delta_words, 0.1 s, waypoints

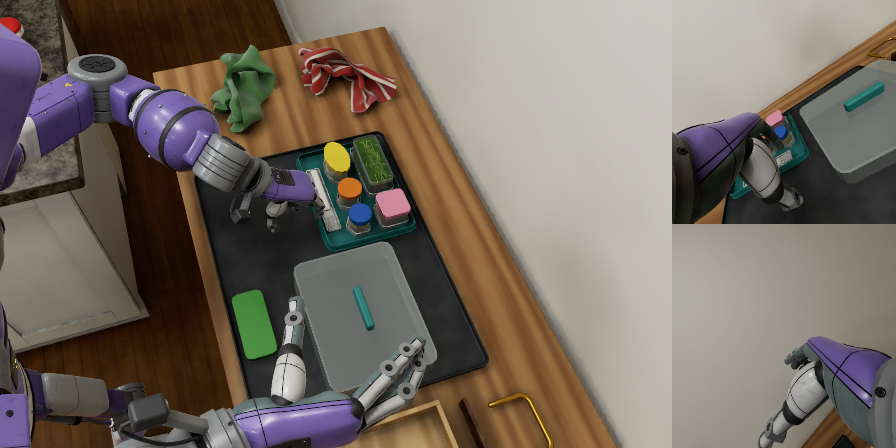R 36 519 209, 37 13 92, 93 -7 -37, 96, tips 15 -12 123, 21 106 124, 4 106 125, -13 107 122. L -39 919 577, 3 100 -1, -94 2 -35, 45, tips 15 -6 124, 15 -88 125, 7 -44 74, -10 -40 66. Base. Camera 1897, 3 85 53, 100 -4 0

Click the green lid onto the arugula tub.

R right 0 tipaway 0 L left 32 down 1 near 77 tipaway 11 cw 1 tipleft 5 open 1t500500500i500500500m500500500r500500499 B500500500
